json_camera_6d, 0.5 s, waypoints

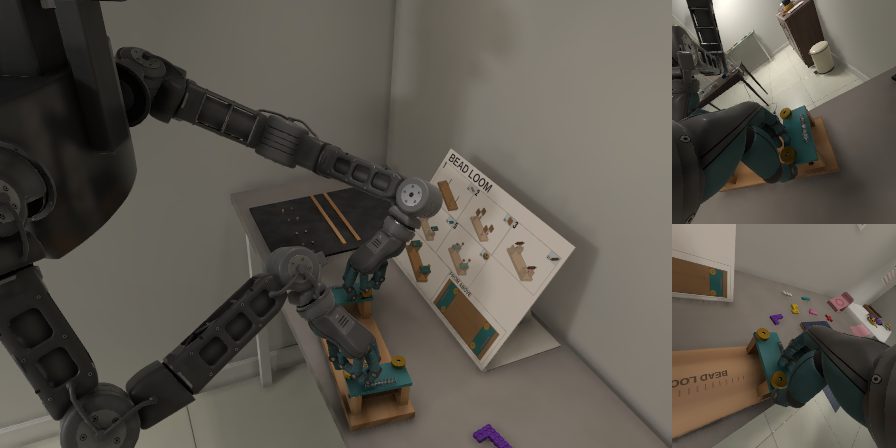R 28 254 997, 1 83 56, 87 28 -41, 36, tips 14 21 124, 24 72 125, 6 72 125, -10 41 65. L 62 133 1177, -1 82 57, 86 -28 42, 36, tips 15 -21 124, 24 -72 126, 6 -72 125, -10 -40 66. Base. Camera 866, 0 -83 -56
{"right": {"position": [0.028, 0.254, 0.997], "rotation": [0.495, -0.492, 0.716, 0.869, 0.275, -0.411], "gripper": 0.036, "thumb": [0.014, 0.021, 0.124], "index": [0.024, 0.072, 0.125], "middle": [0.006, 0.072, 0.125], "ring": [-0.010, 0.041, 0.065]}, "left": {"position": [0.062, 0.133, 1.177], "rotation": [-0.510, -0.492, 0.706, 0.860, -0.282, 0.425], "gripper": 0.036, "thumb": [0.015, -0.021, 0.124], "index": [0.024, -0.072, 0.126], "middle": [0.006, -0.072, 0.125], "ring": [-0.010, -0.040, 0.066]}, "base": [0.000, 0.000, 0.000]}

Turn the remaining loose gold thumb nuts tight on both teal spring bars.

{"right": {"position": [0.029, 0.254, 0.999], "rotation": [-0.208, -0.551, 0.808, 0.978, -0.117, 0.172], "gripper": 0.036, "thumb": [0.015, 0.020, 0.125], "index": [0.024, 0.072, 0.125], "middle": [0.006, 0.072, 0.125], "ring": [-0.010, 0.040, 0.065]}, "left": {"position": [0.061, 0.134, 1.177], "rotation": [-0.950, -0.184, 0.253, 0.313, -0.537, 0.783], "gripper": 0.036, "thumb": [0.015, -0.021, 0.124], "index": [0.024, -0.072, 0.126], "middle": [0.006, -0.073, 0.125], "ring": [-0.010, -0.040, 0.066]}, "base": [-0.001, 0.000, 0.000]}
